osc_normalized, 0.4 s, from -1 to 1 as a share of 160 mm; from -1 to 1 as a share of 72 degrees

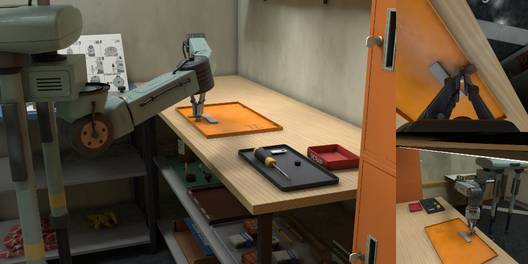R 549 553 47, 1 0 -100, -92 39 0, 7. Base. Camera 408 -1175 482, 8 95 -29, 100 -9 -2

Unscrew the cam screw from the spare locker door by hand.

[0.004, -0.010, 0.001, -0.005, 0.002, 0.663, 0.92, 0.000, 0.000, 0.000]
